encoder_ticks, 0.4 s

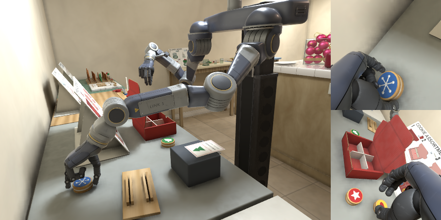R joints 93 46 -50 108 97 -106 -50, 341 -337 179, 12 18 -98, 55 81 22, 24, tips 15 27 124, 23 66 126, 6 66 126, -10 41 66, -21 39 59. L joints 18 68 -57 27 56 -47 -11, 746 232 20, 2 5 -100, -97 24 -1, 36, tips 15 -19 125, 15 -96 126, 6 -44 74, -10 -40 66, -21 -39 59. Torso joints 567. Base. Camera 715 831 397, -35 -89 -30, -92 38 -6
3112,2573,1481,3273,3149,845,1485,24,15,27,124,23,66,126,6,66,126,-10,41,66,-21,39,59,2247,2823,1398,2360,2681,1514,1917,36,15,-19,125,15,-96,126,6,-44,74,-10,-40,66,-21,-39,59,567,0,0,2048

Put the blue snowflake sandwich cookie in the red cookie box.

3112,2573,1481,3273,3149,845,1485,24,15,27,124,23,66,126,6,66,126,-10,40,65,-21,40,59,2247,2823,1398,2360,2681,1514,1917,30,15,-22,124,15,-90,125,6,-44,74,-10,-40,66,-21,-39,59,567,0,0,2048
